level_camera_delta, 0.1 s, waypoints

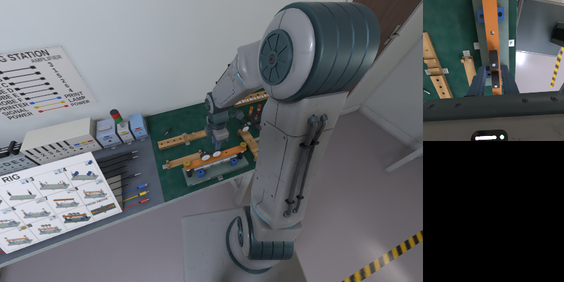R 21 566 434, 0 100 0, 37 1 -93, 26. Base. Head -9 52. Camera 774, 0 78 62, 100 0 0

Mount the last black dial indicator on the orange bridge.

R508469510500500500510 B500500500 E501500
